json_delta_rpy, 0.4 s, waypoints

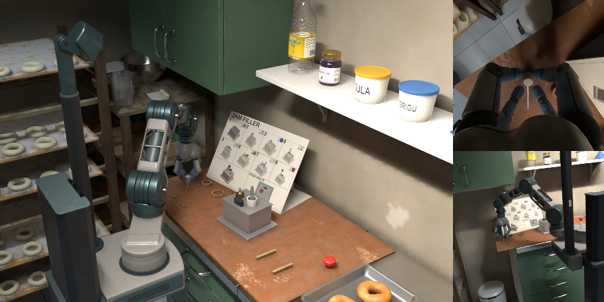R 472 471 43, 2 4 -100, 26 -96 -3, 34, tips 0 -27 156, 26 0 156, 0 25 156, -27 0 156. Base. Camera -459 -1307 1117, 48 76 -43, 85 -53 0

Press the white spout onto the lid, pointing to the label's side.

{"arm": {"position": {"x": -0.5, "y": 1.0, "z": -10.4}, "rotation": {"roll": 0.2, "pitch": -0.2, "yaw": 0.1}, "grip": 0.25, "thumb": {"thumb_x": 0.0, "thumb_y": -2.6, "thumb_z": 1.4}, "index": {"index_x": 3.9, "index_y": 0.0, "index_z": 1.5}, "middle": {"middle_x": 0.0, "middle_y": 3.3, "middle_z": 1.4}, "ring": {"ring_x": -3.7, "ring_y": 0.0, "ring_z": 1.6}}, "base": {"forward": 0.1, "left": 0.0, "turn_left": 0.0}}
